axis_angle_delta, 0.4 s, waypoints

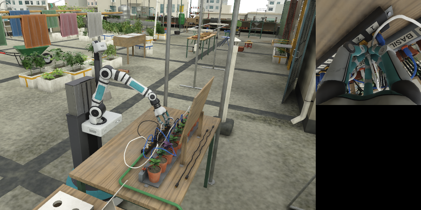R 636 149 74, 51 1 -86, 86 -1 51, 15, tips 0 -19 146, 13 -4 147, 8 11 147, -9 12 148, -16 -5 147. Base. Camera 1269 -1428 983, -38 83 -40, 91 42 3

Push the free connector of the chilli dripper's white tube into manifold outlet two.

position: 0.0 0.0 -0.1; rotation: 0.18 0.98 -0.11 0.1; gripper: 1.3; thumb: 0.0 2.9 -2.0; index: -3.7 1.2 -3.6; middle: -2.3 -3.2 -3.6; ring: 2.4 -3.3 -3.6; little: 3.8 1.3 -3.5
base: 0.0 0.0 0.0
